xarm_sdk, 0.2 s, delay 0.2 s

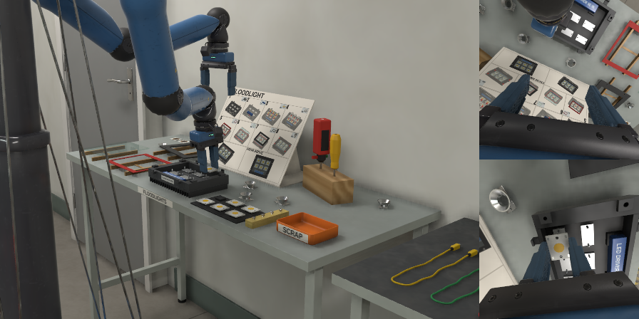R 516 -65 67, 9 -2 -100, -96 26 -9, 33. L 624 -21 292, 0 0 -100, 0 100 0, 94. Base. Camera -870 -1159 557, 79 56 -26, 58 -82 0
right.set_servo_cartesian([516.4, -64.9, 67.1, -174.6, 0.0, -105.2])
right.set_gripper_position(296)
left.set_servo_cartesian([624.4, -21.4, 292.1, 180.0, 0.0, 180.0])
left.set_gripper_position(850)
base.move(0.0, 0.0, 0.0)

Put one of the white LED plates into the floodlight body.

right.set_servo_cartesian([514.9, -64.9, 53.4, -174.6, 0.0, -104.8])
right.set_gripper_position(212)
left.set_servo_cartesian([624.3, -21.5, 292.2, 180.0, 0.0, 180.0])
